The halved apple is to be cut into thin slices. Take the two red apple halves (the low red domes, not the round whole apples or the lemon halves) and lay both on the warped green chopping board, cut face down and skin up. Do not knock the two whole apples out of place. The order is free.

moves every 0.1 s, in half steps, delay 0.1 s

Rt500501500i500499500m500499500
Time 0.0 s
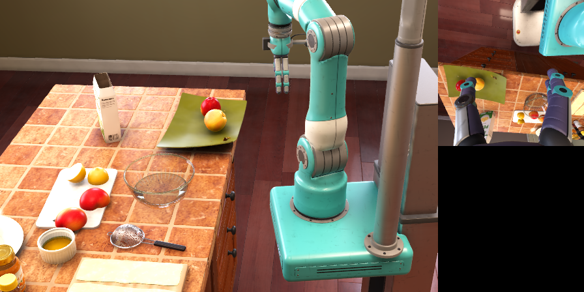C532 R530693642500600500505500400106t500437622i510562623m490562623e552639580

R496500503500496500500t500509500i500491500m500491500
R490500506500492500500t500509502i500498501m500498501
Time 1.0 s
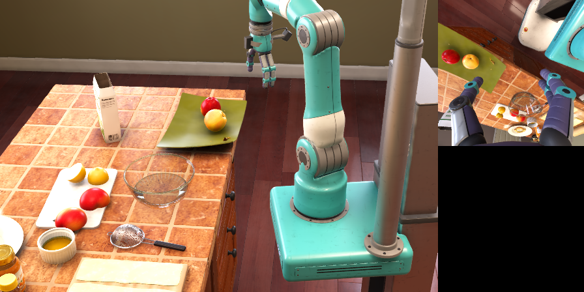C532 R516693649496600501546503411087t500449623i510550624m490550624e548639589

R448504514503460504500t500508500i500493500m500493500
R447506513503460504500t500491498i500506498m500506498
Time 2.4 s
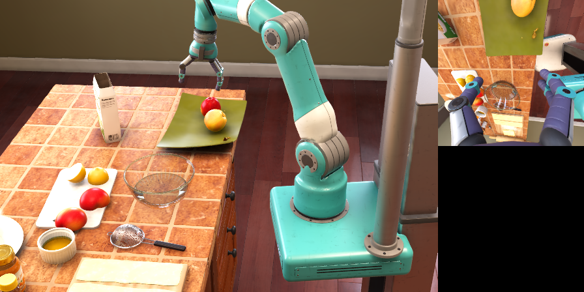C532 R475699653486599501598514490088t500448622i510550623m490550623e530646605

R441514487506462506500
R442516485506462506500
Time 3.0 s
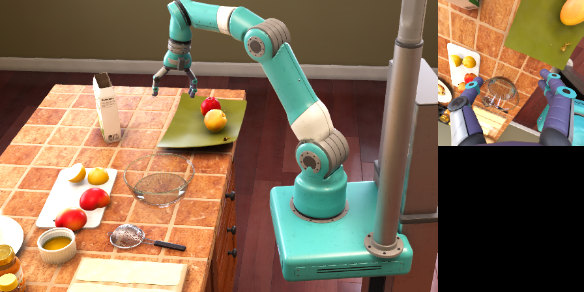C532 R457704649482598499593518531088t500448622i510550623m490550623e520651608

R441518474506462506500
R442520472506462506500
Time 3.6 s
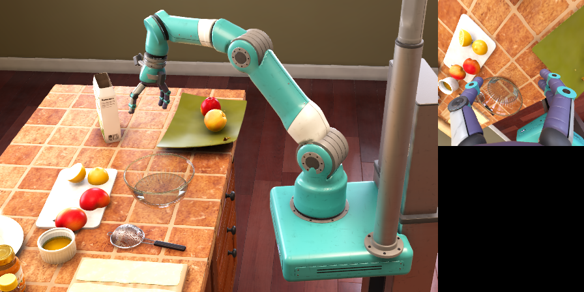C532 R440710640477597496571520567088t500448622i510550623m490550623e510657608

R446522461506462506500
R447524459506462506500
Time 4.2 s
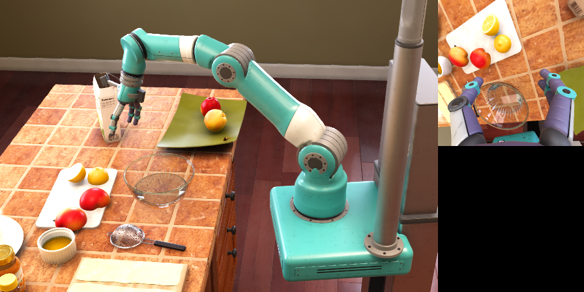C532 R424718627473596491537518591088t500448622i510550623m490550623e500665606

R466520463503470506500
R482510483
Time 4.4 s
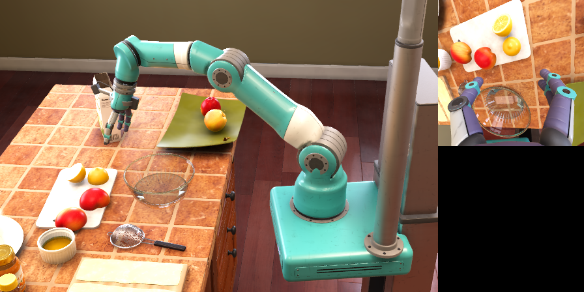C532 R419720622472596490524517596088t500448622i510550623m490550623e497667604

hold
hold
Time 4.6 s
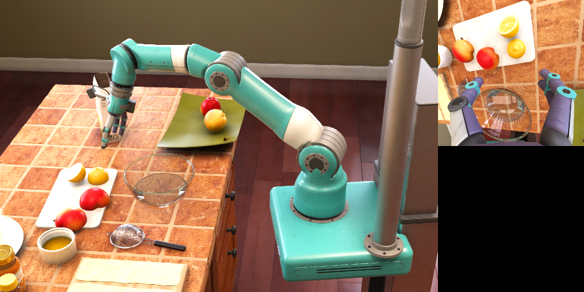C532 R418721621472595489520517596088t500448622i510550623m490550623e495669603

R497502496502498501500
R484510480503484502500
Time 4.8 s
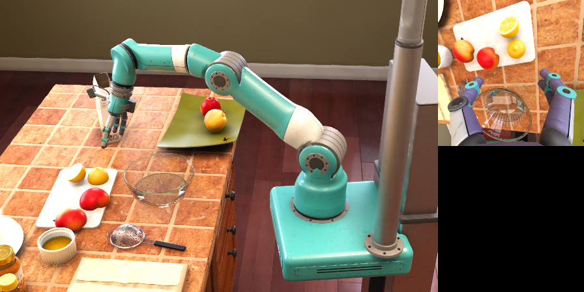C532 R418721621472595489520517596088t500448622i510550623m490550623e495669604

R468520459506470506500
R460528445505464507500
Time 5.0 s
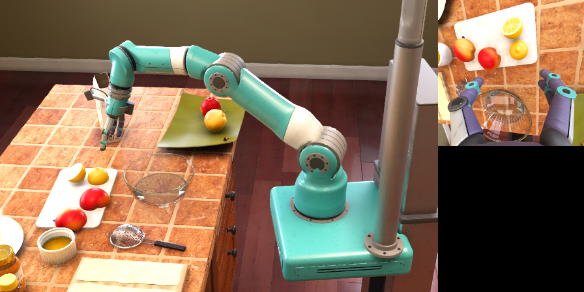C532 R416722619471595489513516598088t500448622i510550623m490550623e494670603

R461530443507462508500
R463530443507462508500
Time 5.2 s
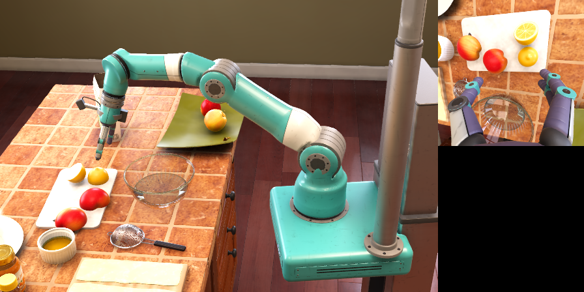C532 R412725613471595487500514599088t500448622i510550623m490550623e492673601

R463532440506462510500
R465532439506462510500
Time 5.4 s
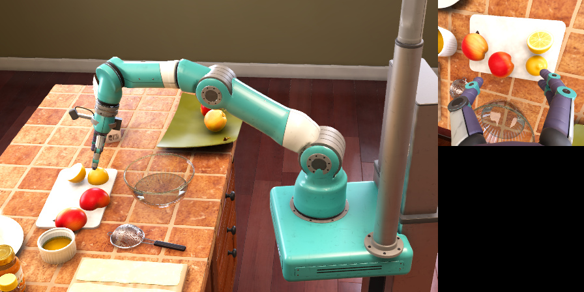C532 R408728607470594485486511598088t500448622i510550623m490550623e489676599

R468532438507462508500
R471532438507462508500
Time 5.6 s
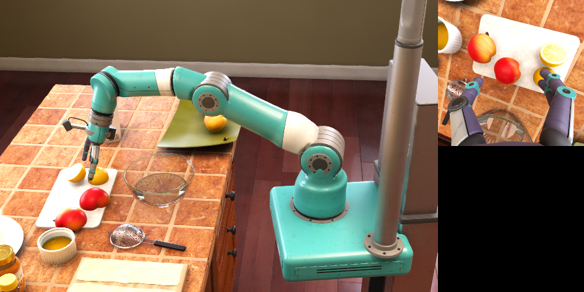C532 R404732601469593483472508596088t500448622i510550623m490550623e487679597

R473532441504466509500
R480526454502472508500
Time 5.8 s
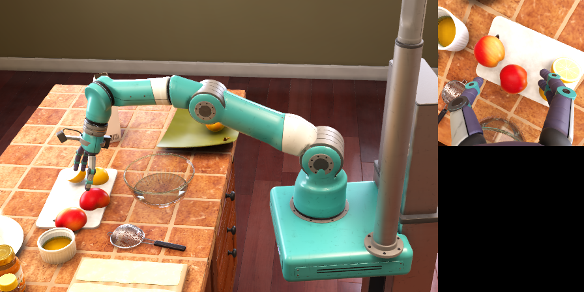C532 R401735594469593481460505591088t500448622i510550623m490550623e484683594

R487520465503480506500
R494512483503490504500
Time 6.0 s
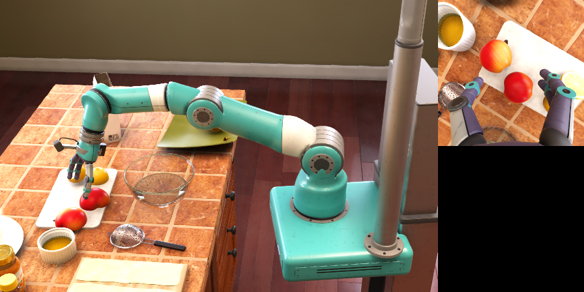C532 R400737590468593480453503588088t500448622i510550623m490550623e483686592

hold
R500500500
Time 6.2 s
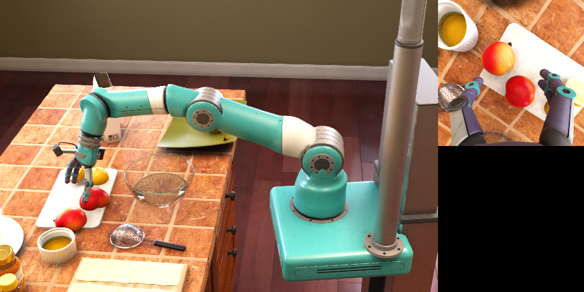C532 R399739588468592479449501586088t500448622i510550623m490550623e482686591

hold
R499500497
R495510488
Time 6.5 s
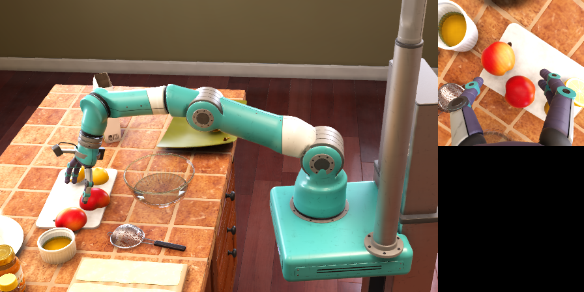C532 R399739588468592479449501586088t500448622i510550623m490550623e482686591

R490522476501502503500
R486536460504506505500
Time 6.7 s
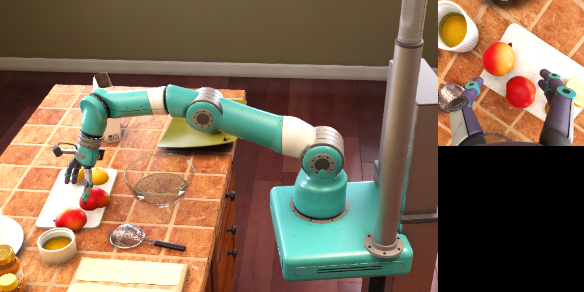C532 R399739587468592479449502586088t500448622i510550623m490550623e482687591

R482544451505508507500
R485544457504506505500
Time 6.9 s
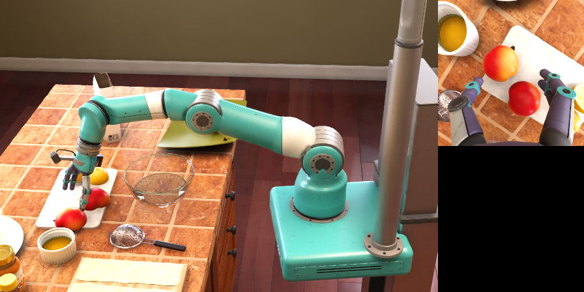C532 R397743584466592481450500587088t500448622i510550623m490550623e482687588

R489540471503504504500t500504500i500497500m500497500
R494532485503502504500t500506500
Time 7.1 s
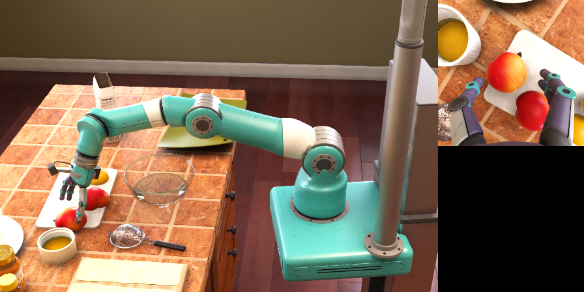C532 R395747579464592483453497588088t500448622i510550623m490550623e481688585

R499522493t500503500
R501510498t500503500i500498500m500498500
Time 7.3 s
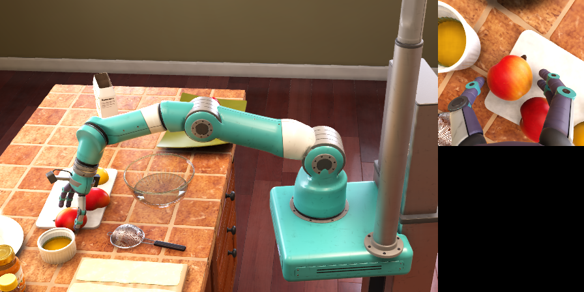C532 R395751577463591484453496588083t500451622i510549623m490549623e481689584

R500504500t500499500i500499500m500499500
Rt500501500i500497500m500497500
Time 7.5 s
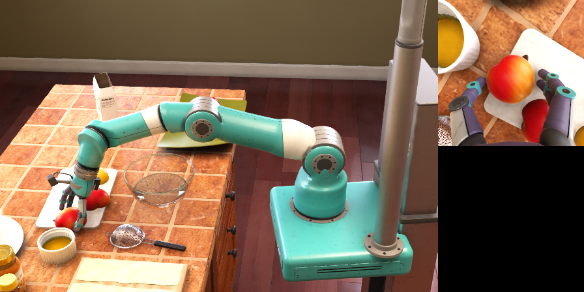C532 R395752577462591485453496588081t500453622i510548623m490548623e481689584

Rt500506501i500494501m500493501
Rt500509501i500492501m500491501
R500502500t500509501i500493501m500490501
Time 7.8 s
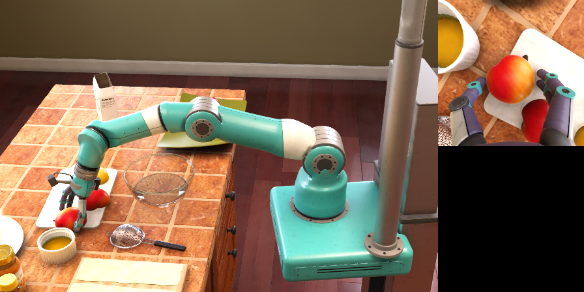C532 R395752577462591485453495588078t500454622i510545623m490548623e481689584

Ri500494500
Rt500506500i500493500
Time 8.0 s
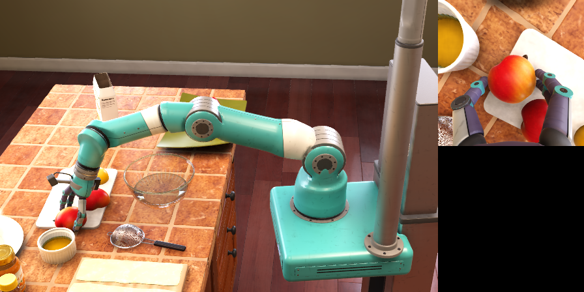C532 R395752577462591485453495588071t500458623i510543624m490545623e481689584

Rm500492500
Rt500507499i500492499m500491500
hold
Rt500508499m500491500
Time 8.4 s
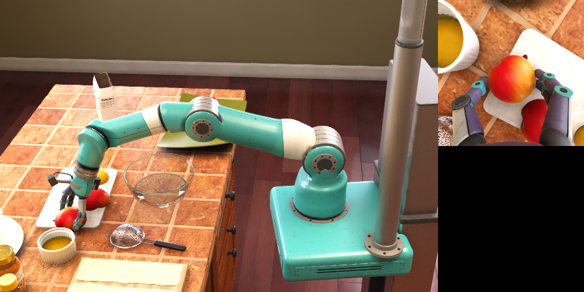C532 R395752577462591485453495588070t500458623i510541623m490543623e481689584

R500494500t500509499i500492500
R502480501m500491500
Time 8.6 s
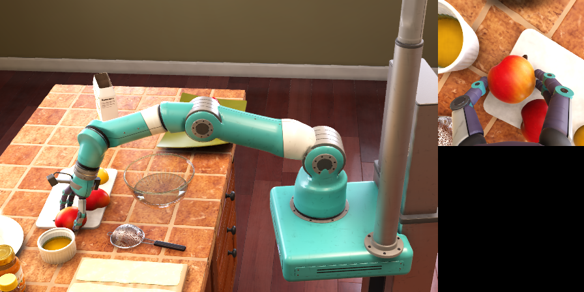C532 R395752577462591485453495588070t500458622i510541623m490543623e481689584

R505458512500502500500
R514438528500504500500
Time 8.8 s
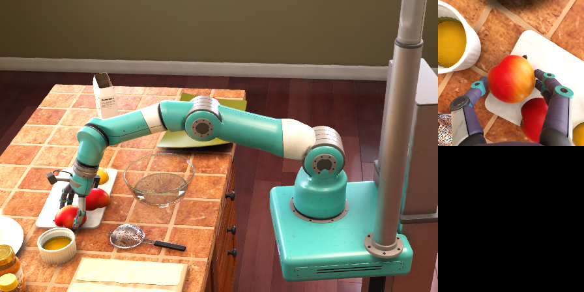C532 R395750577462591485453496588069t500458622i510541623m490542623e481688584

R524432550500506500500
R533438571500506500500
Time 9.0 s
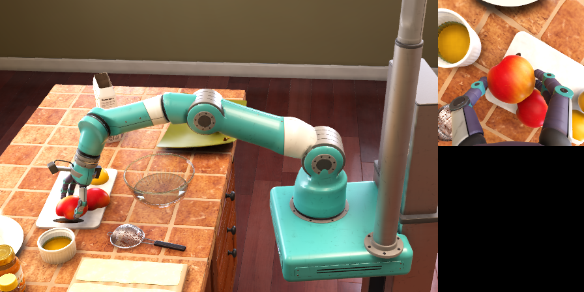C532 R396743581462591485455495589069t500458622i510541623m490542623e483684585

R542452588500506500500
R547466595500506500500
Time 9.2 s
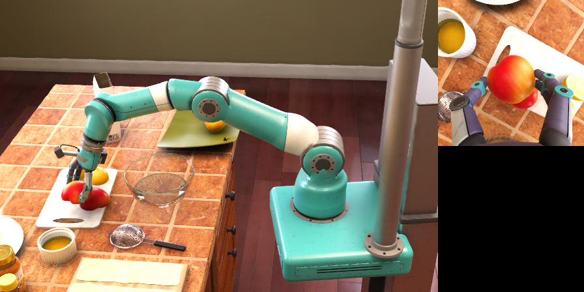C532 R400737588461591486457495590069t500458622i510541623m490542623e486678588

R549478596500506500500
R551486597500506500500
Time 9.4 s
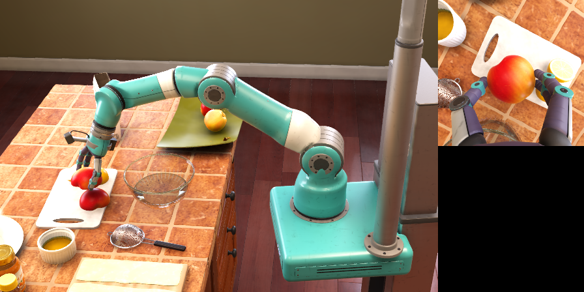C532 R405734598461591487459495591069t500458622i510541623m490542623e490672592

R552494598500506500500
R554498599500506500500
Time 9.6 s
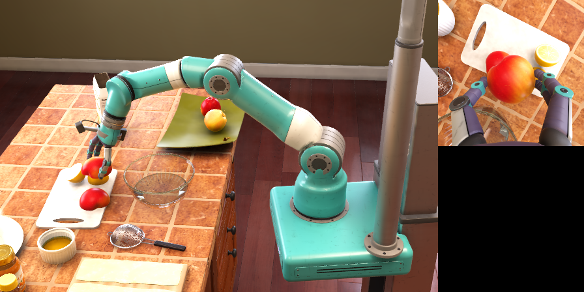C532 R410733608460591488461495592069t500458622i510541623m490542623e494668597

R552502598502506501500
R553504597502506501500
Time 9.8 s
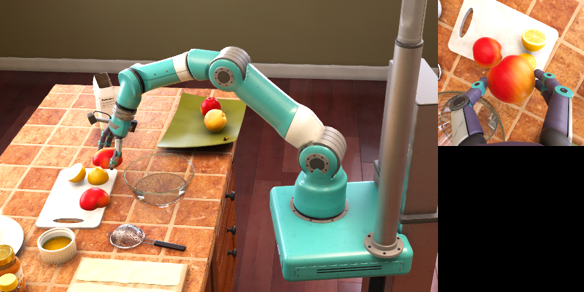C532 R416733618459591488463495593069t500458622i510541623m490542623e498665601

R553506597500506500500
R553510597500506500500
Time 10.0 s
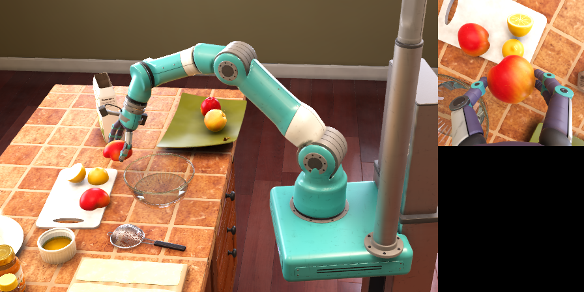C532 R422734628459590489465495593069t500458622i510541623m490542623e501664605

R555512598499506502500
R555512598501506503500
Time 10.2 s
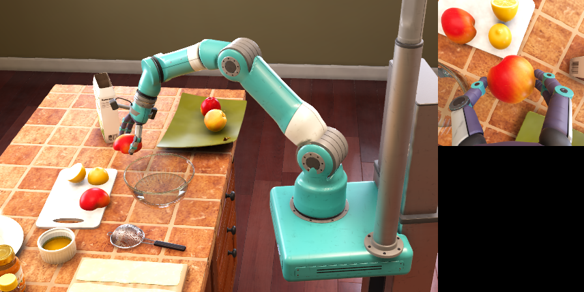C532 R427735638458590490467495594069t500458622i510541623m490542623e503663610

R556514596500506500500
R556518596500506500500
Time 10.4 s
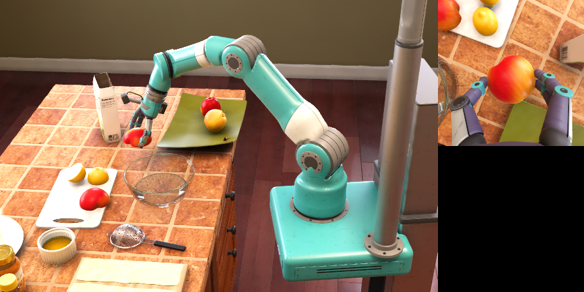C532 R433736648457590491469495595069t500458622i510541623m490542623e506664614

R554518595
R555518593501504503500
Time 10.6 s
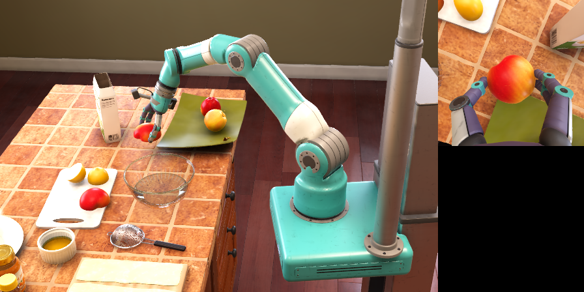C532 R439738658457590491470495595069t500458622i510541623m490542623e508665619

R557522594501506503500
R557524594
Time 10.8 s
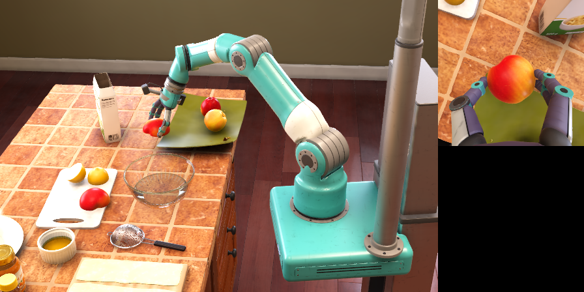C532 R445740667456589492472495596069t500458622i510541623m490542623e511668625

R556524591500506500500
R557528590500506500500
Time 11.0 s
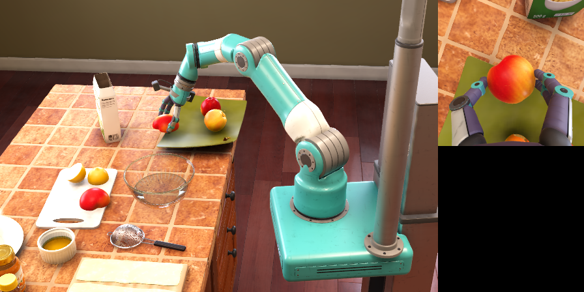C532 R450742677455589492473495596069t500458622i510541623m490542623e513671630

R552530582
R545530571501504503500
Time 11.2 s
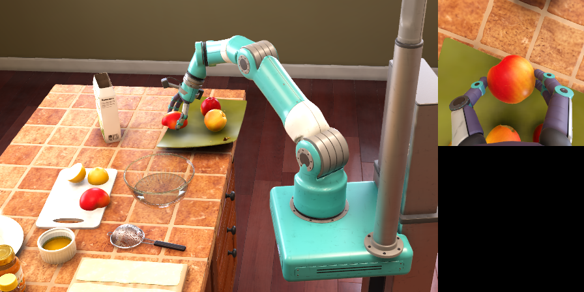C532 R457745686455589493475495597066t500460622i510539623m490541623e516676635

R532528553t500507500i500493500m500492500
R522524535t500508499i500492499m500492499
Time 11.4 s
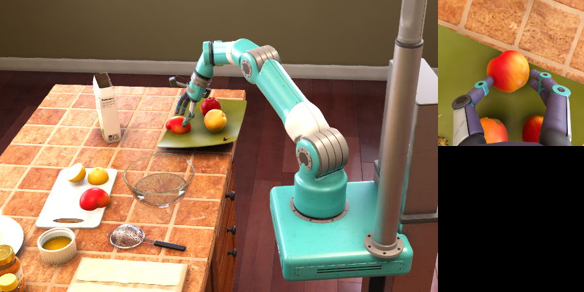C532 R461748693454589493477495597054t500466622i510534623m490535623e518681640

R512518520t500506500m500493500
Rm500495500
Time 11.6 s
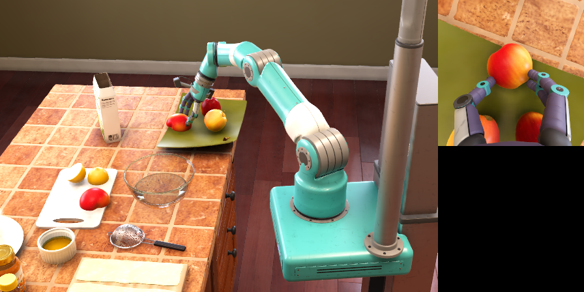C532 R463750696454588493477495597048t500468621i510532623m490530623e519685642

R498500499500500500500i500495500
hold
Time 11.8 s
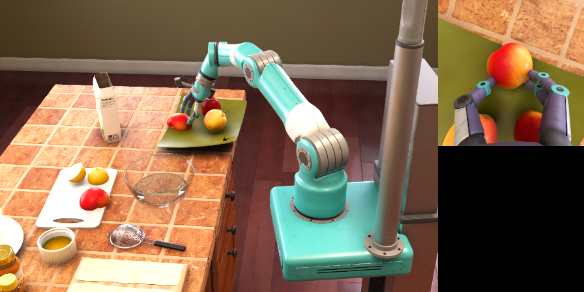C532 R463750696454588494477495597047t500468622i510531623m490528623e519686643

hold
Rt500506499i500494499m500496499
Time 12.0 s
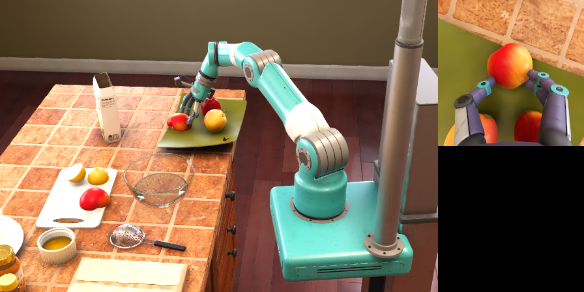C532 R463750696453588493477495597047t500469622i510531623m490528623e519686643

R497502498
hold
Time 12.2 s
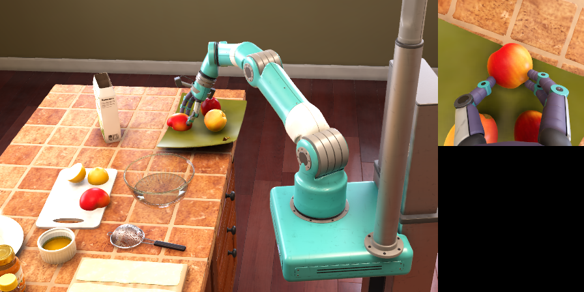C532 R463750696453588493477495597046t500469622i510531623m490528623e519686643

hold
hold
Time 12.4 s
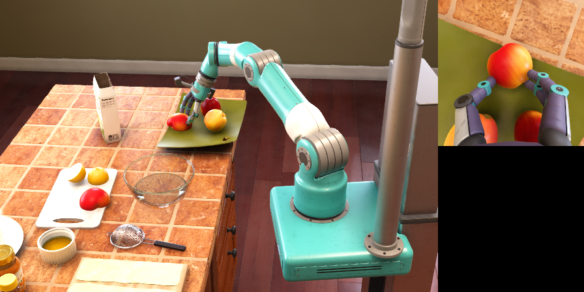C532 R463750696454588493477495597046t500469622i510531623m490528623e519685643

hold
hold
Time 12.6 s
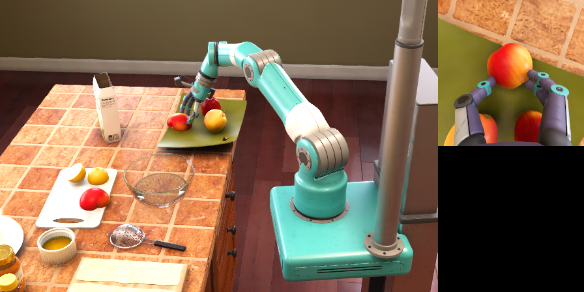C532 R463750696454588493477495597046t500469622i510531623m490528623e519685643

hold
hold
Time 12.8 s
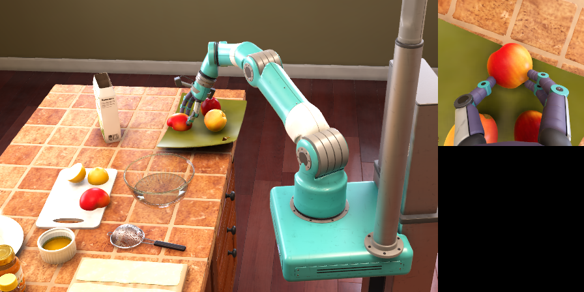C532 R463750696454588493477495597046t500469622i510531623m490528623e519685643

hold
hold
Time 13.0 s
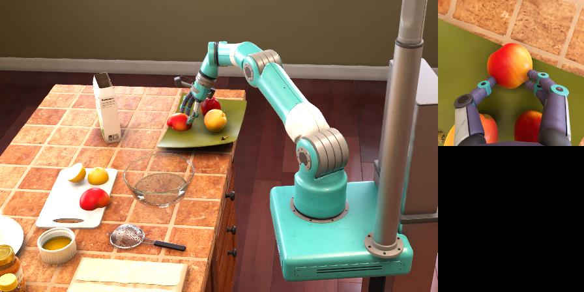C532 R463750696454588493477495597046t500469622i510531623m490528623e519685643

hold
Rt500505500m500497500
Rt500502500i500498500m500499500
Rt500499500i500501500m500501500
Rt500498500i500502500m500502500
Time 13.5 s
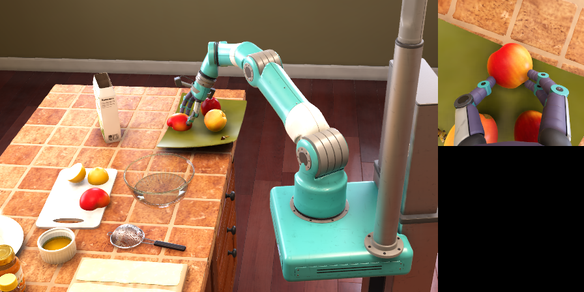C532 R463750696454588493477495597047t500468622i510532623m490528623e519685643

Rt500497500i500503500m500503500
Rt500496500i500504500m500505500
Rt500490500i500510500m500511500
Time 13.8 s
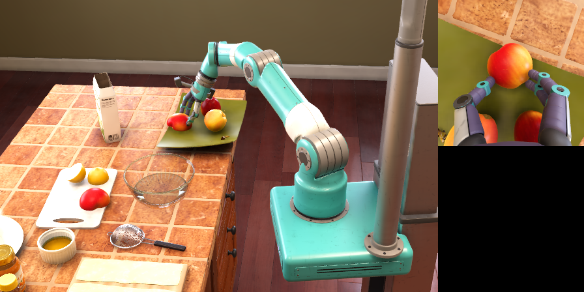C532 R463750696454588493477495597050t500467622i510533623m490529623e519685643

R498500499t500482500i500517500m500519500
Rt500483500i500515500m500518500
